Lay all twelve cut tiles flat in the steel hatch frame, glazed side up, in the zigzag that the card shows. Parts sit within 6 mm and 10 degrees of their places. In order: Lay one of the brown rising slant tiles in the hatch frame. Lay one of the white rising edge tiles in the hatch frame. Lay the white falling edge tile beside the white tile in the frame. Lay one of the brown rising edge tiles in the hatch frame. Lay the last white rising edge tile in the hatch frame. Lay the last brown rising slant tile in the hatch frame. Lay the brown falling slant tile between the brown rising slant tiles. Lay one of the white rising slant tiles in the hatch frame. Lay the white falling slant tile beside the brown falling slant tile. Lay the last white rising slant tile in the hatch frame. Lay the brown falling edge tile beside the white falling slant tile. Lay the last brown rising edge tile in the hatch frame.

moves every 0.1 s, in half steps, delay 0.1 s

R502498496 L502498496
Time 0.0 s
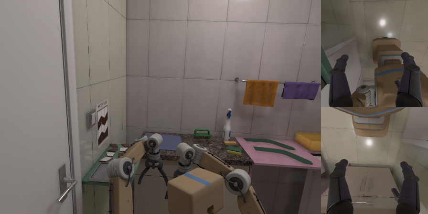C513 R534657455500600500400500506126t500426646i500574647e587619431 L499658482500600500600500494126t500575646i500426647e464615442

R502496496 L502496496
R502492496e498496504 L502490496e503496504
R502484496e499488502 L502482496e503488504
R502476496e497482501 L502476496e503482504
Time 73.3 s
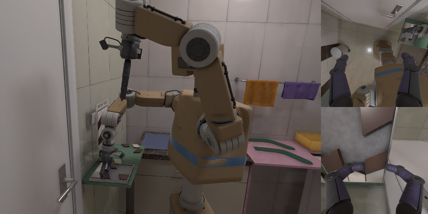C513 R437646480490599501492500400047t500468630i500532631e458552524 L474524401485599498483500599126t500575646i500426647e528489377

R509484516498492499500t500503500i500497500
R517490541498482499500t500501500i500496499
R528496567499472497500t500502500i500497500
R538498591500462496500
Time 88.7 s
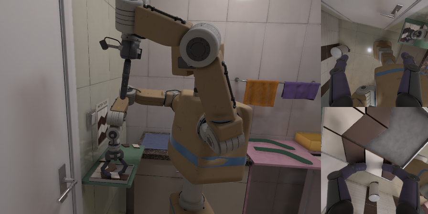C513 R449647478501600500593499538033t500474630i500524631e458549524 L474524401485599498483500599126t500575646i500426647e528489377

Rt500497500i500504500
Rt500496500
Rt500498500i500504500
hold
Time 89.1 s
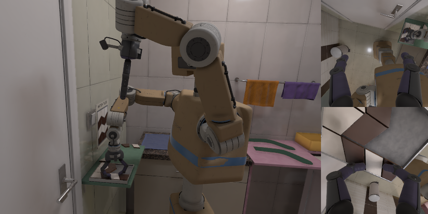C513 R449647478501600500593499538038t500472630i500526631e458549524 L474524401485599498483500599126t500575646i500426647e528489377

R502496501
R502492501
R502488501t500496501i500505501
R501486507500506500500t500495502i500505502
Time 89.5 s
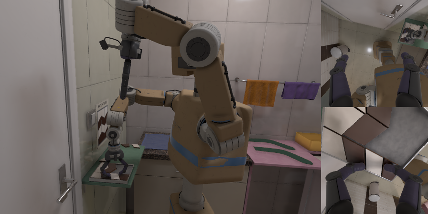C513 R449646478501600500593499538042t500470630i500529631e458548524 L474524401485599498483500599126t500575646i500426647e528489377

R496484516500516500500
R486488534498538499500
R475494555497562496500
R466498575496584495500
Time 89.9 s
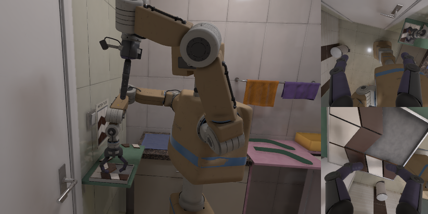C513 R446644483501600499598499519050t500466632i500533633e458548528 L474524401485599498483500599126t500575646i500426647e528489377

R458498591494602494500
R455498596491610495500e512514595
R456498594493608496500
R457498597492610498500
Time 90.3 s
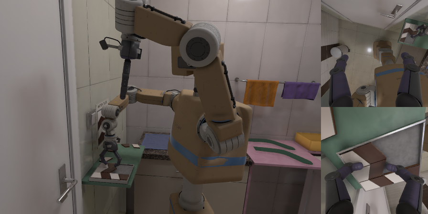C513 R437644502502600492585494447050t500466632i500533633e459551547 L474524401485599498483500599126t500575646i500426647e528489377

R459498594493608501500
R459498589494606503500
R464500580494598503500
R472502560496572503500
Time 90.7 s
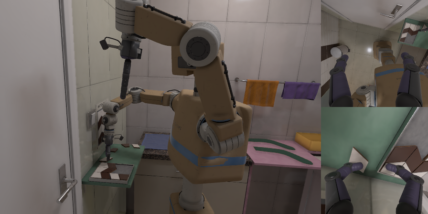C513 R428644522494599488522490403050t500466632i500533633e465554565 L474524401485599498483500599126t500575646i500426647e528489377

R484504539496548503500
R493504517499524502500
R500502504
R503500499502500501500
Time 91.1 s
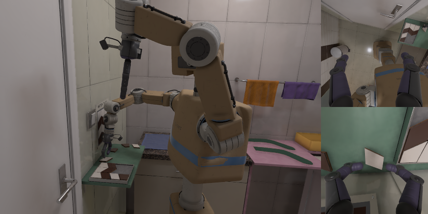C513 R424646529489599489492488401050t500466632i500533633e469557570 L474524401485599497483500599126t500575646i500426647e528489377

R504498497
hold
hold
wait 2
R503496495e495496493
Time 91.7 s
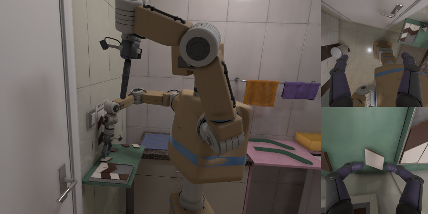C513 R424646529489599489492488401050t500466632i500533633e469557570 L474524401485599497483500599126t500575646i500426647e528489377

Re498492492
hold
hold
hold
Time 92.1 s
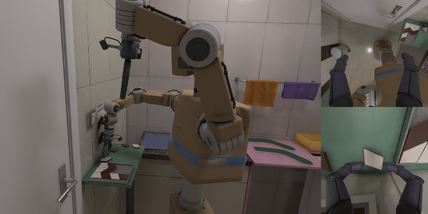C513 R424646529489599489492488401050t500466632i500533633e468556570 L474524401485599497483500599126t500575646i500426647e528489377

R504506500
R504514500499502502500
R503518499
R503518499
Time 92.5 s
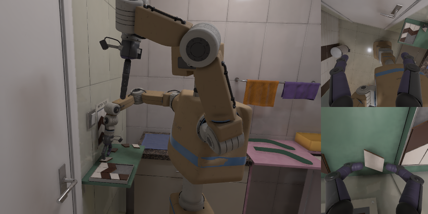C513 R424648529488599489491488401050t500466632i500533633e468557570 L474524401485599497483500599126t500575646i500426647e528489377

R503514499
R504506502503500499500
R504498505513500498500
R504494505523500499500
